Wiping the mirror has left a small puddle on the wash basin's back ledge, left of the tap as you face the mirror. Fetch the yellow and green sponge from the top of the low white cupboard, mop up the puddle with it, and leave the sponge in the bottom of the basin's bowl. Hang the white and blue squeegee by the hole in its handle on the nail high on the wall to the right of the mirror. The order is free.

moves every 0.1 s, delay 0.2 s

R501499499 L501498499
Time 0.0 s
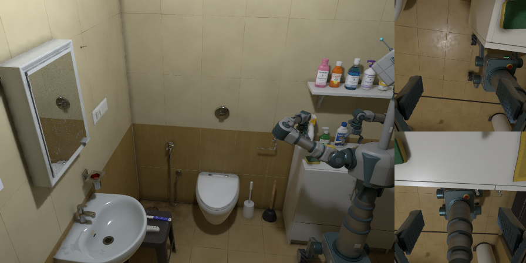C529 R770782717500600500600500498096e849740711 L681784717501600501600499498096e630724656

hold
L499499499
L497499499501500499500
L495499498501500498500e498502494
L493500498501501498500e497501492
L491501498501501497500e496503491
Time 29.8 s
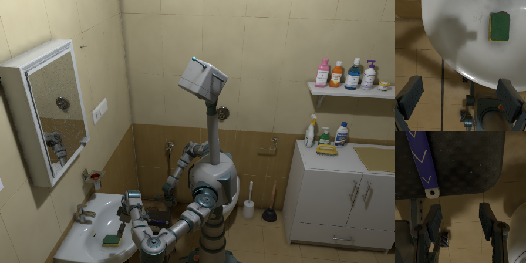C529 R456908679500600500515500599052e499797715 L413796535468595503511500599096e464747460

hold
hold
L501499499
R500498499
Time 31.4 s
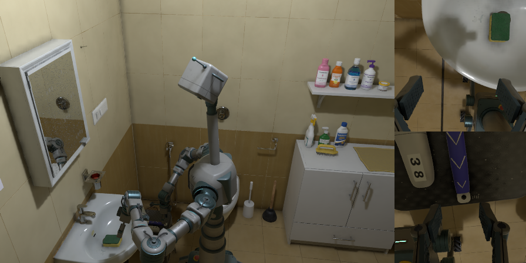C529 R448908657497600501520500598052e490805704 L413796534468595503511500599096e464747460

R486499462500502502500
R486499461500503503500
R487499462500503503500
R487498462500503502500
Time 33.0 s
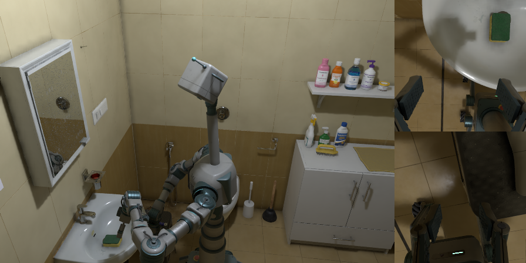C529 R434908619490599503528500596052e476815678 L413796534468595503511500599096e464747460

hold
hold
R504499508500499500500
R507498517500498499500
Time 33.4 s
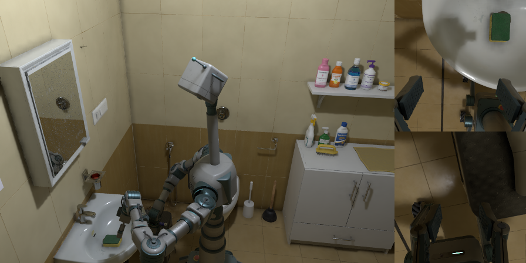C529 R434908620490599503528500596052e476815678 L413796534468595503511500599096e464747460

R511498527499498498500
R514498535499497497500
R516499538499496497500
R515499538499496497500
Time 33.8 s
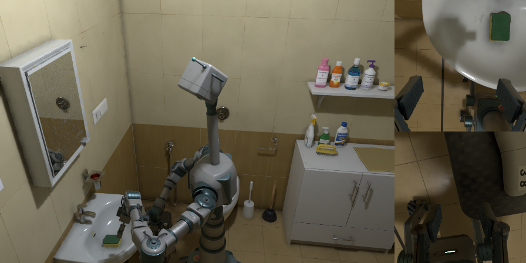C529 R437908628492600502526500597052e480813687 L413796534468595503511500599096e464747460

R516498538500497497500
R516498538500497497500
R516499538499496497500
R514499536499496497500
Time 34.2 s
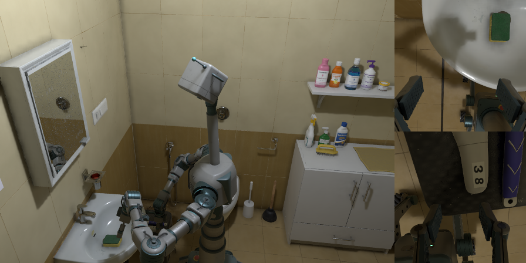C529 R444908645496600501520500598052e486807699 L413796534468595503511500599096e464747460

R512498529
R509498521500498499500
R506499511500499499500
R502499504
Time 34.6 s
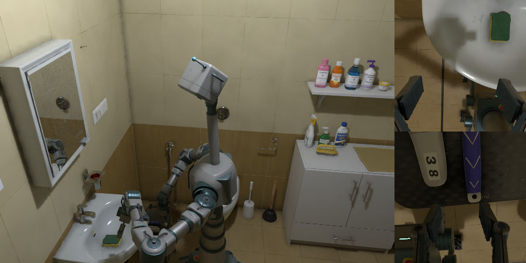C529 R449908659499600500516500599052e491803707 L413796534468595503511500599096e464747460

hold
hold
R494501502500498500489
R486504504500497500500
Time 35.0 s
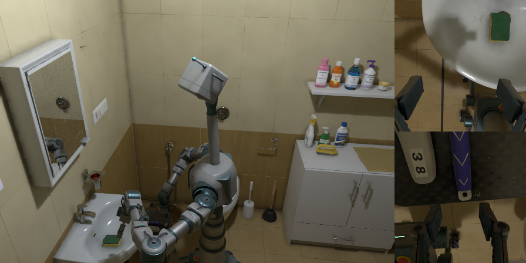C529 R450908661500600500515500599052e491803707 L413796534468595503511500599096e464747460

R479507506500496500500
R476510506500495500500
R483514505
R492517503500498500500
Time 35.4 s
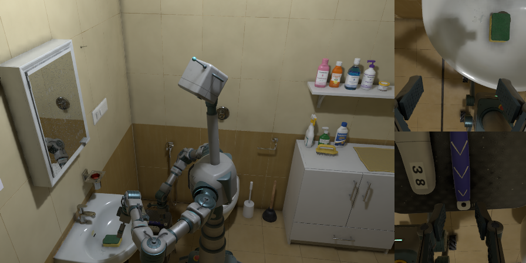C529 R443911662500600500510500599041e487804703 L413796534468595503511500599096e464747460

R498517501
R500514500
R502509500
R501505500
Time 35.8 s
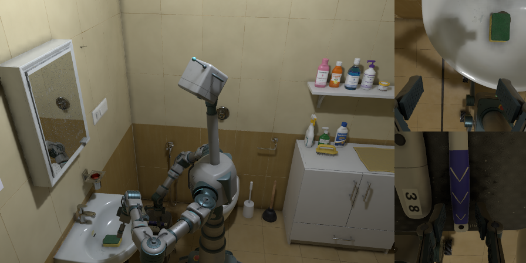C529 R439919663501600500507500600041e485808697 L413796534468595503511500599096e464747460

hold
hold
R501498501500500500460
R501499501500500500460
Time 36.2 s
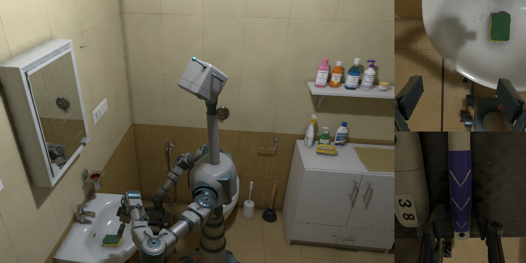C529 R439921663500600500507500600041e485809696 L413796534468595503511500599096e464747460

R501499500500500500460
hold
hold
hold
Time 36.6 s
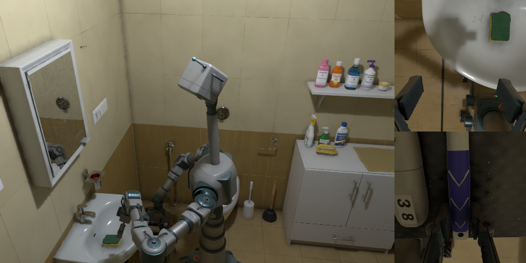C529 R439921663500600500507500600024e485809696 L413796534468595503511500599096e464747460

hold
hold
R504493501
R508485502
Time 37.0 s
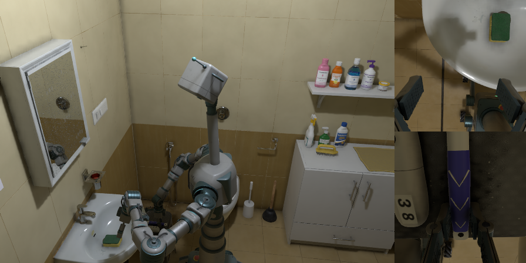C529 R439921663500600500507500600024e485809696 L413796534468595503511500599096e464747460

R512474504
R517465507
R519458511
R518453515
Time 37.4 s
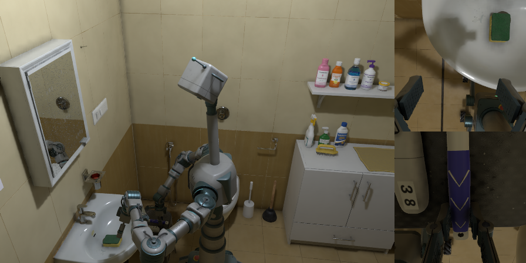C529 R443913665500600500507500600024e489803705 L413796534468595503511500599096e464747460

R517448518500501500500
R515445520499501500500
R511442518498502500500
R507440515498503500500
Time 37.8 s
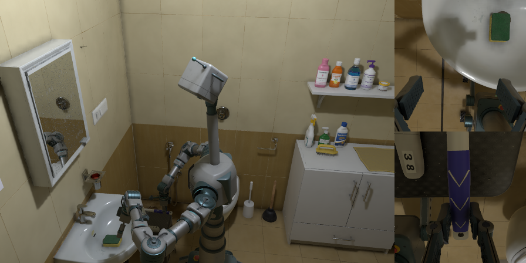C529 R451890673499600500508500600024e499789719 L413796534468595503511500599096e464747460

R503439512497503499500
R500438510496503499500
R499437510496504500500
R500437510496504500500
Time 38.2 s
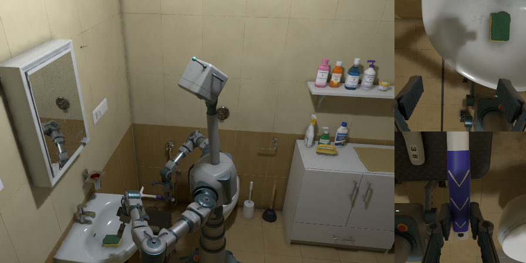C529 R453867678500600496511504599024e510775727 L413796534468595503511500599096e464747460

R500437509496504500500
R499438509496504500500
R498438509495505500500
R498439508494506501500
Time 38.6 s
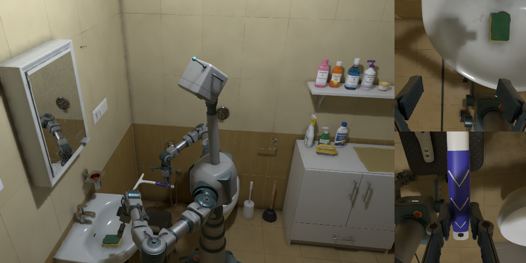C529 R453840682499600491517509598024e520764730 L413796534468595503511500599096e464747460

R496443506490510501500
R493448504486514502500
R491450503483517502500
R491451502482518502500
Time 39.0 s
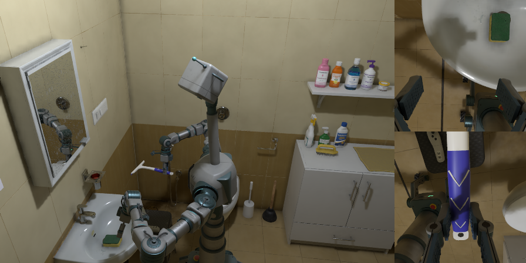C529 R452816686496598479529521593024e528758731 L413796534468595503511500599096e464747460

R490452502481519503500
R490452501481519503500
R491452501481519502500
R491452502482519502500
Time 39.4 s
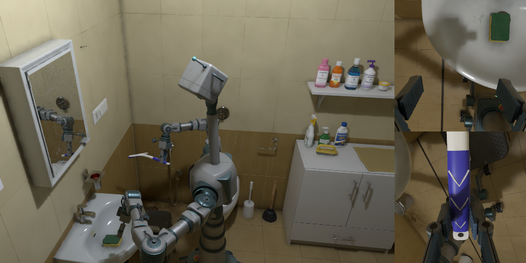C529 R447793687483587454553548570024e534755731 L413796534468595503511500599096e464747460

R490452502482519503500
R490452502482519503500
R491451502482519503500e508500500
R490452502482519503500e507501500
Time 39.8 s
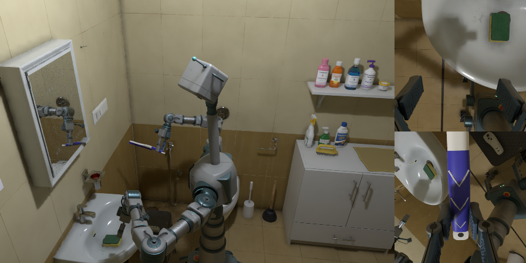C529 R443775688468574440566562541024e539753730 L413796534468595503511500599096e464747460

R488452502482518503500e505500500
R486452503482518503500e501500501
R479455503482519503500
R471456503482519503500
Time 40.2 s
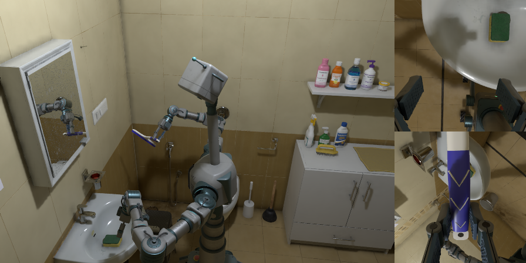C529 R437752690446553434571571498024e541753730 L413796534468595503511500599096e464747460

R466456503482519503500
R464456504482519503500
R464457504482519503500
R464457504483519504500
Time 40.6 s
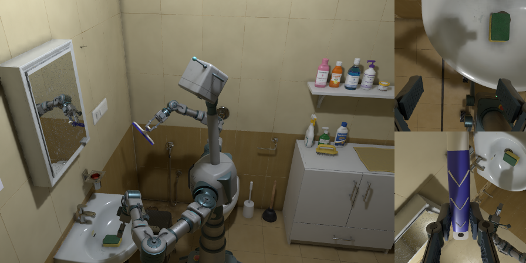C529 R423733691427533440563566460024e533753731 L413796535468595503511500599096e464747460

R463457504483520504500
R463456504482520503500
R464457504482520503500
R464457505483520503500e464485493
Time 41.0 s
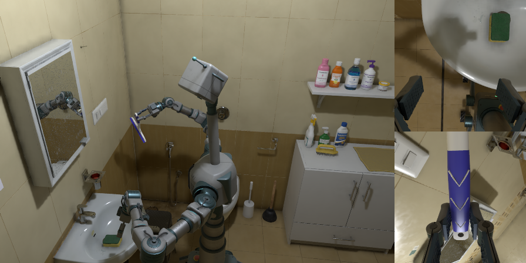C529 R409717693413519454548555432024e520751730 L413796535468595503511500599096e464747460

R464457505483520503500e464482491
R464457505483520503500
R464458505482520503500
R465458505483519503500
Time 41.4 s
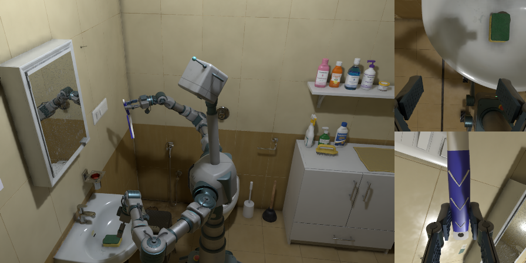C529 R393699696403507476525533409024e505743726 L413796535468595503511500599096e464747460

R466459505486517503500
R468461504488515502500
R470465504491512502500
R473470504494509501500
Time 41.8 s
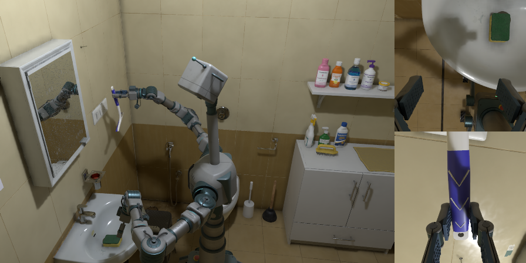C529 R377682698400501499501510401024e487733716 L413796534468595503511500599096e464747460

R480478503496506501500
R488485502498504501500
R496492501
R500496501500501500500
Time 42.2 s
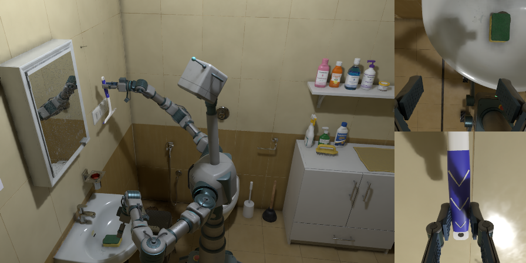C529 R366671699400501510490500400024e477726706 L413796534468595503511500599096e464747460

hold
R502499500
hold
R502495499e499496498 L501495500e498499501
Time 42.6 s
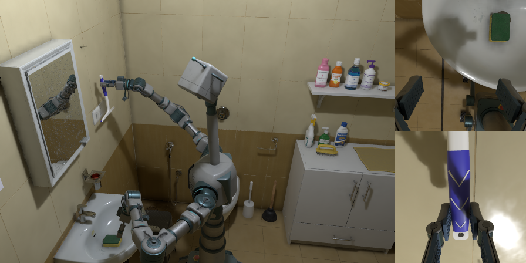C529 R365670700401501511489500401024e476725706 L413796534468595503511500599096e464747460

R503489499e498492497 L501490500e498499501
R504483499e496489496 L501484500e498497501
R503479500e496485495 L502480500500500501500e499493502
R502476500e496480494 L502476500e499488502
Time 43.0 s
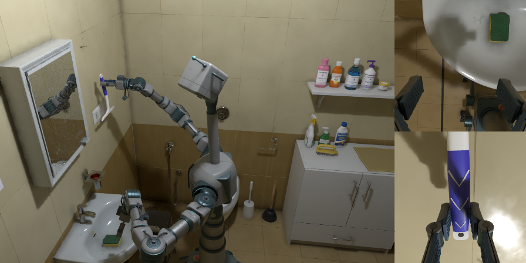C529 R366667699401500511489500401024e476722705 L413793534468595503511500599096e464746460

R502472500e496478492 L501472500e499486502
R501472500e495477492 L501472500e498485503
R501474499e496478493 L501474500e498485503
R501477499500500501500e498480496 L501477499e499484502
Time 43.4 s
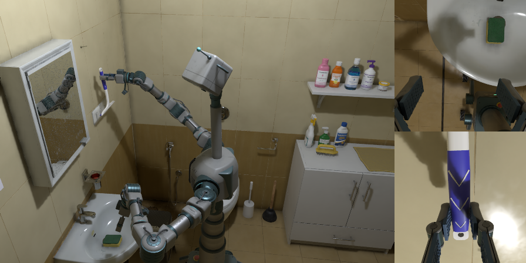C529 R366656699401500511489500401024e475712703 L413782534467594503511500599096e464740460

R501478499e498480496 L501478499e499485502
R502479500e497481496 L501479500e498486502
R502480500e497482496 L501481500e498486503
R501482500e497483496 L501481500e498487502
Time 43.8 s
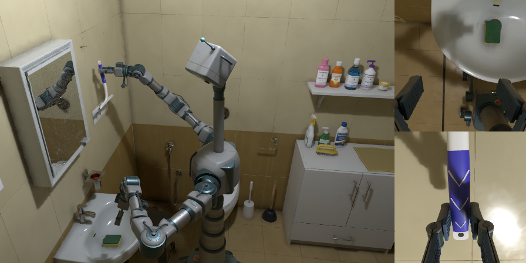C529 R366646699401500511489500401024e475703701 L413773534467594503511500599096e465733461

R501482500e497483496 L501481500e498488503
R502483500e497484497 L501483500e498488502
R502482500e497484497 L501483500e498488502
R502482500e497484497 L501482500e498488502
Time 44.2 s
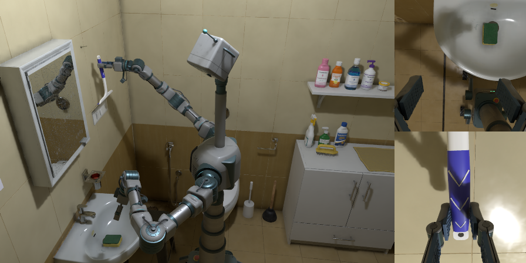C529 R366638699401500511489500401024e475696701 L413764534467594503511500599096e465727461

R502482500e497483497 L501482500e498488502
R501483500e497484497 L502483500e498488502
R501481499e496483496 L502481500e498488503
R502481499e496483497 L501481500e498488503
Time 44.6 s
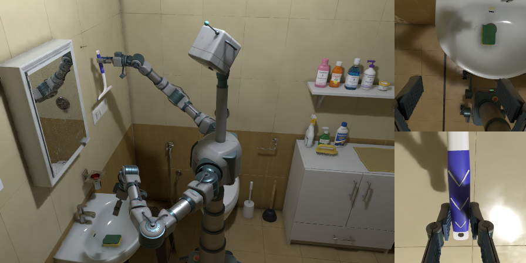C529 R366632700401500511489500401024e475689700 L413758534467594503511500599096e465722461

R502482500500500499500e497483497 L501481500e498488503
R502481500e496482497 L501480500e497488503
R502481499e497483498 L501482500e498489503
R502485499e498487500 L501487500e498492503
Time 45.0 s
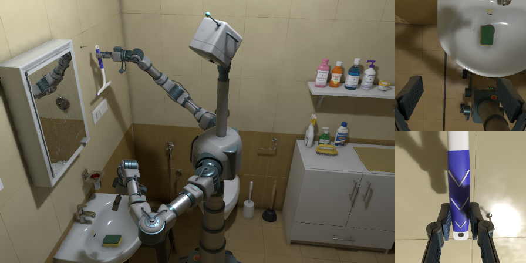C529 R366623700401501511489500401024e474682700 L413749534467594503511500599096e464716462

R501492500e497494500 L502492500e497499502
L501496500500500500500e497503504
L501498500
hold
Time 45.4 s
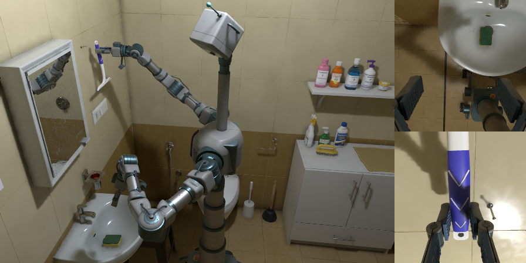C529 R365620699401501511489500401024e474678700 L413746534467594503511500599096e464715462

hold
hold
R501497495
R498498490
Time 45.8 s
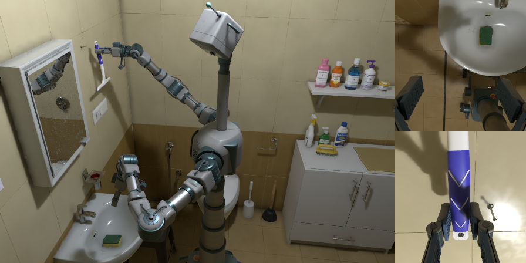C529 R365620699401501511489500401024e474678700 L413746534467594503511500599096e464715462

R494498483500500501500
R492498478
R492498475
R493498476
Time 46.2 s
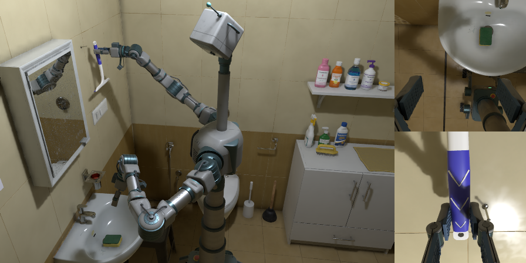C529 R363620694401500511489500401024e471678697 L413746534467594503511500599096e464715462

R494498480
R496498486
R499498491500500501500
hold
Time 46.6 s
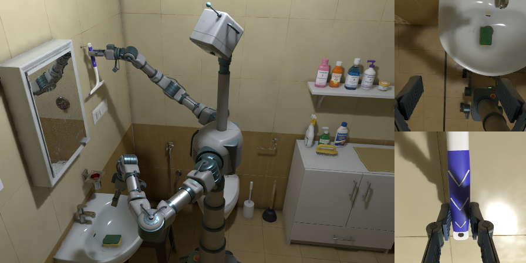C529 R359620685401500511489500401024e468677692 L413746534467594503511500599096e464715462

hold
R502498501
R502498500
hold
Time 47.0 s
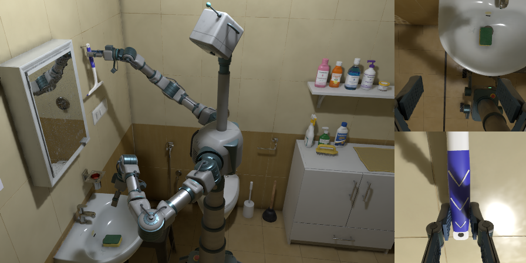C529 R359620683401499511489500401024e468677692 L413746534467594503511500599096e464715462

hold
hold
R503498500
R504498500
hold
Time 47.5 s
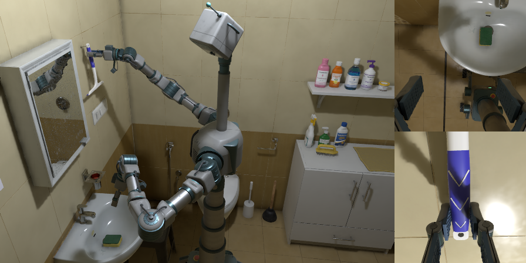C529 R359620683401499511489500401024e468677692 L413746534467594503511500599096e464715462

hold
hold
R502499503
R503499504
R503499504500500499500
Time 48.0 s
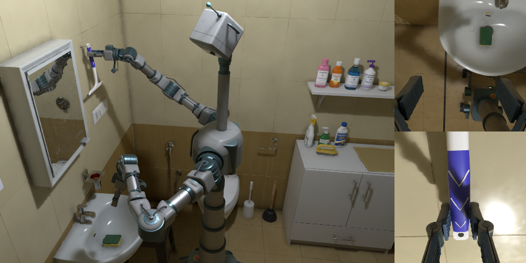C529 R359620683401499511489500401024e468677692 L413746534467594503511500599096e464715462

R503499504
hold
hold
hold
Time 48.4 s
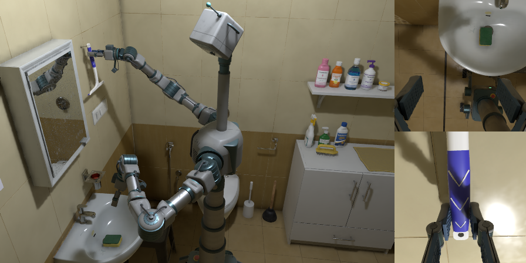C529 R359620685401500511489500401024e468677693 L413746534467594503511500599096e464715462

hold
R503499501
R503500501
R501500502
R499500501
R497500501
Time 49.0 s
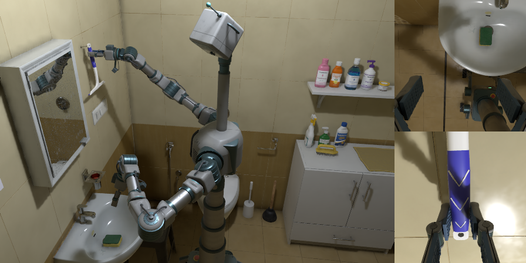C529 R360620685401500511489500401024e468677693 L413746534467594503511500599096e464715462

R497499501
R497499501
R498499500
R497500501
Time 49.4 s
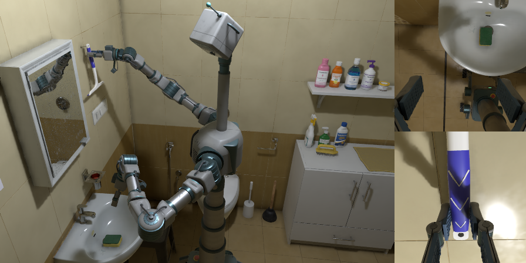C529 R357621685401500511489500401024e468677692 L413746534467594503511500599096e464715462

R497499501
R497499501
R498499501
R498499501
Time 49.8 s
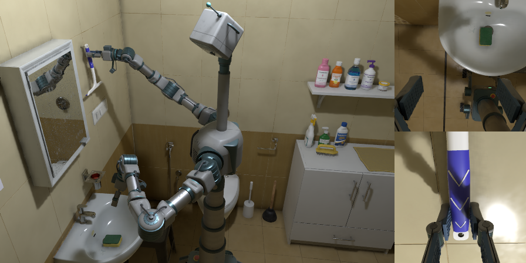C529 R355621686401500511489500401024e467676690 L413746534467594503511500599096e464715462

hold
R501499500
hold
hold
